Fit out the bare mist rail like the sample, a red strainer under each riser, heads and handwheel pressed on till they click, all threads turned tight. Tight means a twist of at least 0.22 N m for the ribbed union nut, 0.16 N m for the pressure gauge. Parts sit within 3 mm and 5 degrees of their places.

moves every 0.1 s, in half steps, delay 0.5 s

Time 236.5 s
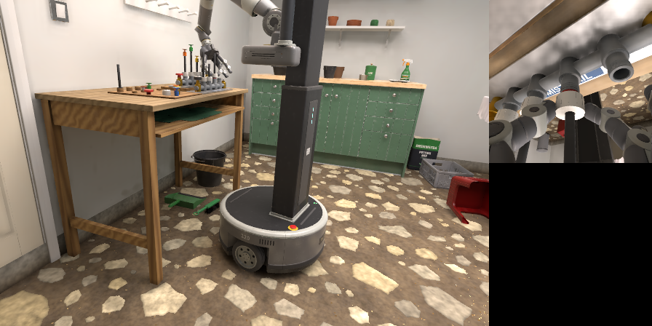C519 R455518710530587460583497556031t500471675i530599675m500525677r470595676e461406659

Rt500518494i500499500m500474491
hold
R501504499500510500500
R503504500500528500500i500497501
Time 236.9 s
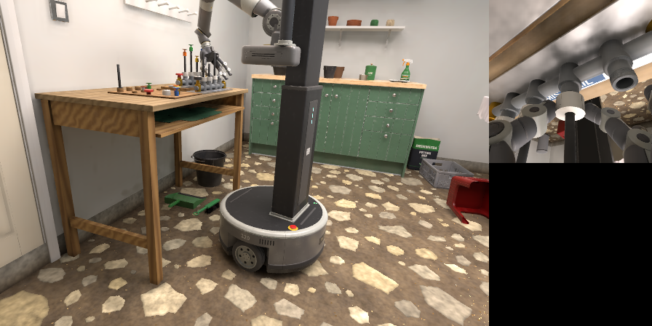C519 R455521711530587460583497556031t500471675i530599675m500525677r470595676e460407659

R506504500500548500500
R506504500500568500500
R507504499500582500500t500517494i500498501m500475491
R507504499500586500500e506496503
R507504499500586500500
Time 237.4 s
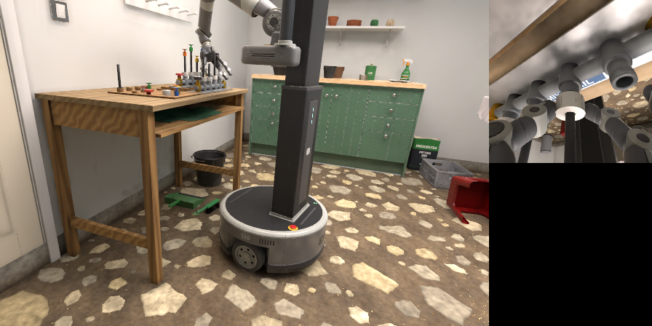C519 R455521711526587458588497548031t500472675i530597675m500525677r470595676e461407660

R507504496500584500500
R506504495500584500500
R506504495500586500500
R505504493500586500500e482500457
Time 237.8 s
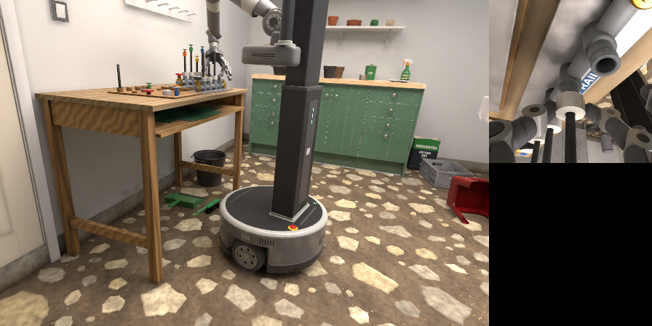C519 R456521711499587451600497492031t500472675i530595676m500525677r470595676e463406663

R503502494500584500500e474506445
R502502493500584500500
R502502493500584500500
R500502494500574500500
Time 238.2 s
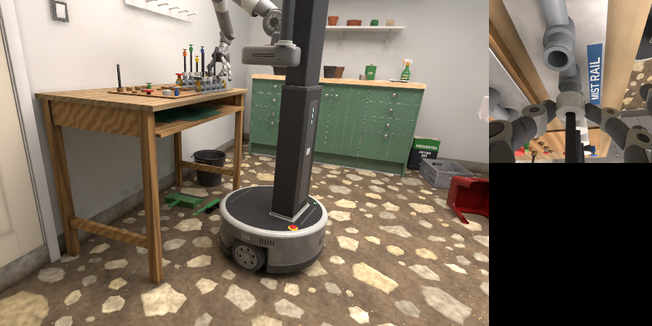C519 R456521711469587462575497434031t500472675i530594677m500525677r470595676e462403658

R499502496500554500500
R499502499500532500500
R499502499500514500500
hold
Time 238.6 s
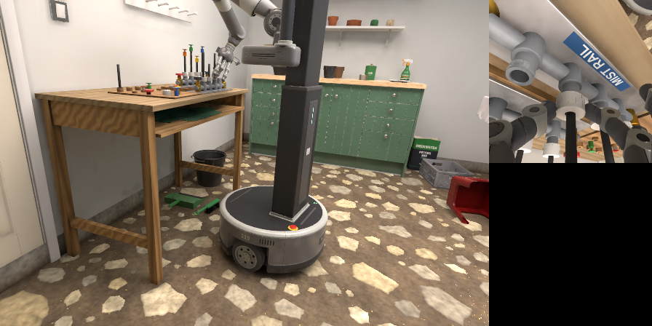C519 R457521710452587487520497402031t500472675i530594677m500525677r470595676e456405644

hold
Rt500509497m500487496
R500502500500498500500t500499500m500499500
R499502501500484500500t500498500m500501500
